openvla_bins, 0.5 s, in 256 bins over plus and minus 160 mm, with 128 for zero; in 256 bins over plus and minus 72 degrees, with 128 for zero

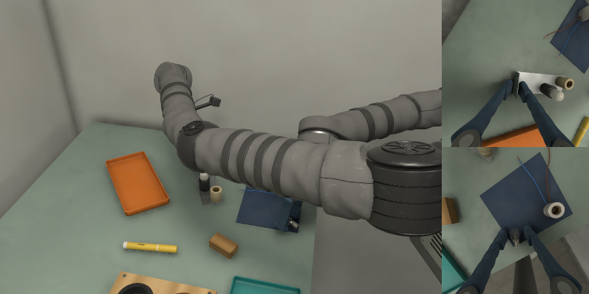R 159 169 980, -15 76 64, 59 -45 67, 40. L -61 46 1155, 25 87 42, 16 39 -91, 14. Camera 733, -1 -81 -59

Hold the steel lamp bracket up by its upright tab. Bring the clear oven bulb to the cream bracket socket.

128 128 128 128 128 128 33 128 128 128 128 128 128 1
